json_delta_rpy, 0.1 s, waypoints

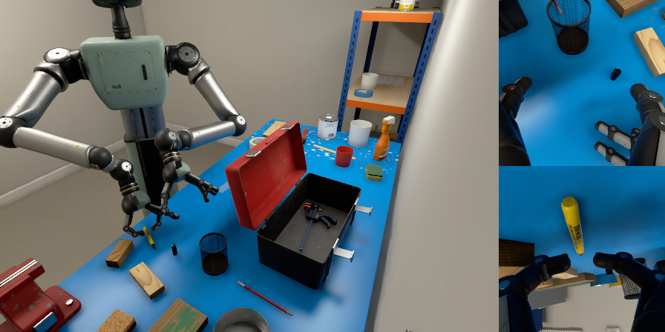R 601 7 28, 57 25 -78, -29 95 9, 23, tips 0 -21 129, 23 102 129, 0 19 130, -23 103 129. L 617 145 134, 73 16 -67, 15 -99 -6, 115, tips 0 67 145, 23 -103 129, 0 -65 147, -23 -102 129. Camera 1376 138 714, -82 24 -51, 28 96 0

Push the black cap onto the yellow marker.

{"right": {"position": {"x": -0.4, "y": 0.4, "z": -13.9}, "rotation": {"roll": 0.2, "pitch": -0.3, "yaw": 0.1}, "thumb": {"thumb_x": 0.0, "thumb_y": -0.4, "thumb_z": 0.0}, "index": {"index_x": 0.0, "index_y": 0.3, "index_z": -0.2}, "middle": {"middle_x": 0.0, "middle_y": 0.0, "middle_z": 0.1}, "ring": {"ring_x": 0.0, "ring_y": 0.4, "ring_z": -0.7}}, "left": {"position": {"x": 0.0, "y": -0.1, "z": 0.0}, "rotation": {"roll": 0.1, "pitch": -0.2, "yaw": -0.1}, "grip": 0.77, "thumb": {"thumb_x": 0.0, "thumb_y": -9.0, "thumb_z": 0.0}, "index": {"index_x": 0.0, "index_y": 0.0, "index_z": 0.2}, "middle": {"middle_x": 0.0, "middle_y": 11.0, "middle_z": 0.0}, "ring": {"ring_x": 0.0, "ring_y": -0.7, "ring_z": -0.3}}}
